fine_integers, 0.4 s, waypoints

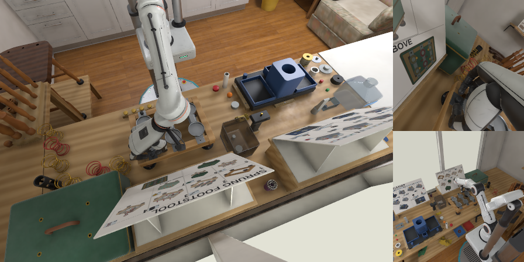R 717 -192 96, -2 0 -100, 0 -100 0, 13, tips 24 42 155, 25 91 156, 9 61 104, -14 58 90, -31 56 83. Base. Camera 1023 -87 798, -44 13 -89, 33 94 -2
71697,-19165,9645,-31377,5,280,1309,2387,4199,15466,2480,9142,15642,926,6134,10437,-1437,5759,9004,-3094,5630,8321,0,0,0

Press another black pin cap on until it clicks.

71707,-19145,10302,-31376,5,282,1374,2402,4150,15473,2477,9131,15632,922,6184,10480,-1436,5759,9352,-2989,5520,8466,47,-48,-1
